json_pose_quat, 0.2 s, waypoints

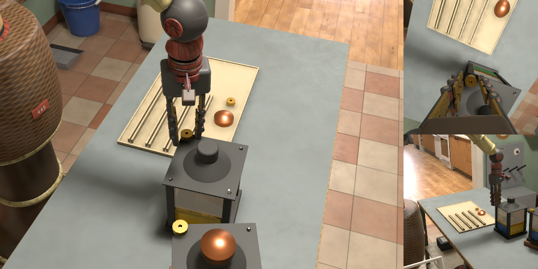R 649 6 196, 1 0 -100, 81 59 1, 36. Base. Camera 977 -569 881, -31 62 -72, 88 47 2
{"arm": {"position": [0.649, 0.006, 0.196], "rotation": [0.006, 0.454, 0.891, 0.001], "gripper": 0.036}, "base": [0.000, 0.000, 0.000]}

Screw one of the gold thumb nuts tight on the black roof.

{"arm": {"position": [0.649, 0.007, 0.193], "rotation": [0.003, 0.411, 0.912, 0.003], "gripper": 0.000}}
